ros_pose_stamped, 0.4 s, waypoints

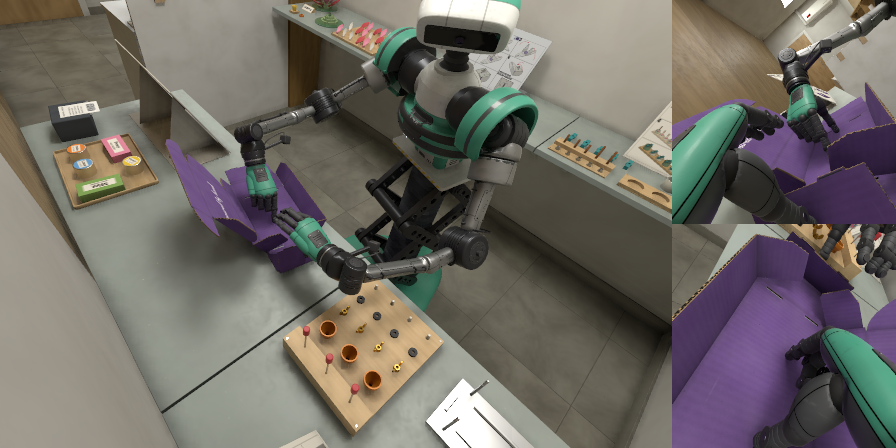R 562 -42 835, 1 0 -100, 1 100 0, 61, tips 15 -5 124, 15 97 126, 6 43 74, -10 40 66, -22 39 59. L 547 142 908, 18 -67 -72, -18 70 -69, 96, tips 15 13 123, 21 -106 124, 4 -106 125, -12 -106 122, -28 -105 102. Base. Camera 779 671 1574, -37 -57 -73, -89 45 11
right_pose: {position: {x: 0.5618, y: -0.0423, z: 0.8352}, orientation: {x: 0.003, y: 1.000, z: 0.001, w: 0.005}}
right_gripper: {position: 0.0608}
right_thumb: {thumb_x: 0.0150, thumb_y: -0.0054, thumb_z: 0.1242}
right_index: {index_x: 0.0150, index_y: 0.0974, index_z: 0.1262}
right_middle: {middle_x: 0.0061, middle_y: 0.0434, middle_z: 0.0740}
right_ring: {ring_x: -0.0103, ring_y: 0.0403, ring_z: 0.0656}
right_little: {little_x: -0.0216, little_y: 0.0395, little_z: 0.0594}
left_pose: {position: {x: 0.5468, y: 0.1417, z: 0.9076}, orientation: {x: -0.120, y: 0.920, z: -0.369, w: 0.050}}
left_gripper: {position: 0.0960}
left_thumb: {thumb_x: 0.0149, thumb_y: 0.0131, thumb_z: 0.1226}
left_index: {index_x: 0.0214, index_y: -0.1058, index_z: 0.1242}
left_middle: {middle_x: 0.0043, middle_y: -0.1059, middle_z: 0.1251}
left_ring: {ring_x: -0.0121, ring_y: -0.1063, ring_z: 0.1217}
left_little: {little_x: -0.0282, little_y: -0.1045, little_z: 0.1021}
base: {forward: 0.0000, left: 0.0000, turn_left: 0.000}

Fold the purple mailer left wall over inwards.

right_pose: {position: {x: 0.5609, y: -0.0428, z: 0.8218}, orientation: {x: 0.003, y: 1.000, z: 0.002, w: 0.001}}
right_gripper: {position: 0.0463}
right_thumb: {thumb_x: 0.0149, thumb_y: 0.0067, thumb_z: 0.1255}
right_index: {index_x: 0.0165, index_y: 0.0935, index_z: 0.1257}
right_middle: {middle_x: 0.0061, middle_y: 0.0435, middle_z: 0.0739}
right_ring: {ring_x: -0.0105, ring_y: 0.0404, ring_z: 0.0649}
right_little: {little_x: -0.0212, little_y: 0.0395, little_z: 0.0589}
left_pose: {position: {x: 0.5503, y: 0.1235, z: 0.9271}, orientation: {x: -0.121, y: 0.920, z: -0.370, w: 0.049}}
left_gripper: {position: 0.0957}
left_thumb: {thumb_x: 0.0156, thumb_y: 0.0106, thumb_z: 0.1230}
left_index: {index_x: 0.0214, index_y: -0.1059, index_z: 0.1243}
left_middle: {middle_x: 0.0043, middle_y: -0.1061, middle_z: 0.1251}
left_ring: {ring_x: -0.0120, ring_y: -0.1059, ring_z: 0.1217}
left_little: {little_x: -0.0283, little_y: -0.1041, little_z: 0.1024}
base: {forward: 0.0000, left: -0.0001, turn_left: 0.000}
